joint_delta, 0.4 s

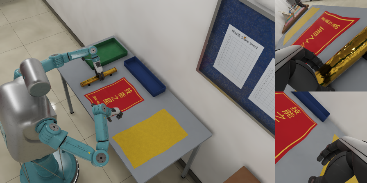R joints 65 50 -47 128 44 -95 58, 512 -214 882, 0 0 -100, 100 1 0, 40, tips 15 20 124, 21 74 125, 4 75 125. L joints 82 29 -56 44 97 -85 -80, 633 244 802, -1 0 -100, -4 100 0, 50, tips 15 -14 125, 21 -79 126, 4 -79 125. Torso joints 192. Base. Camera 59 -1062 2324, 38 51 -77, 84 -55 5

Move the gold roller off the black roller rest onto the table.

R500500500500500500500501t500500500i500501500m500500500 L500500500500500500500486t500494500i500509500m500508500 B500500500
